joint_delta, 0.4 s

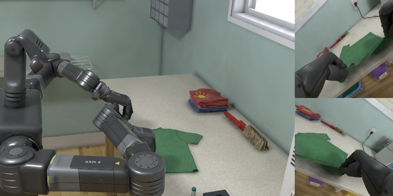R joints 97 23 -87 126 43 -97 105, 452 4 944, 21 15 -97, 98 -7 20, 0, tips 14 42 126, 22 48 125, 2 50 127, -12 47 122, -28 49 109. L joints 108 73 -91 141 55 -71 68, 427 223 964, 21 -3 -98, -97 12 -21, 0, tips 14 -40 125, 22 -51 126, 4 -50 126, -12 -47 122, -28 -48 110. Torso joints 216. Base. Camera 131 -1046 1638, 27 88 -40, 96 -28 3

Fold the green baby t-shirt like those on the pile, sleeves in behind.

R489460456552419409585501t503522491i498490496m502492495r500500500l500500500 L490515496514493517490501t502480492i498512495m500506497r500500500l500500500 B500500500
